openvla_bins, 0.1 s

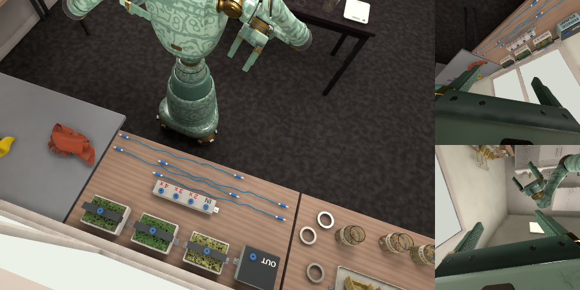R -195 -456 901, 83 54 -11, 50 -66 56, 110. L 77 -310 991, -50 76 41, 41 63 -66, 110. Base. Camera 1226, 7 -43 -90

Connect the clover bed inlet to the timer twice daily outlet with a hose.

128 128 128 128 128 128 255 128 128 128 128 128 128 255 131 131 128
